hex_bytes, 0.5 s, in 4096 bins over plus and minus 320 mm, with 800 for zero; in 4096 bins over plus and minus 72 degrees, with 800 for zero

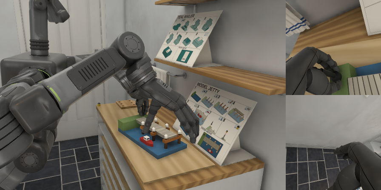R 64 242 517, 0 100 0, 97 0 -25, 96, tips 15 -12 123, 21 106 124, 4 106 125, -13 107 122, -28 104 102. L -2 452 1211, -1 100 0, -58 -1 -81, 16, tips 16 -30 124, 24 -61 125, 6 -62 125, -10 -40 62, -21 -40 56. Base. Camera 1295, 0 27 96, 100 0 0

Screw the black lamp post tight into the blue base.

8037FD7FE8008008000008008008008008008008008008008008008008008008007F87FF80280A7F0DE2FDD8027DD7F27FC8127F68008127F18017FC7E67FB7F87E6800800800
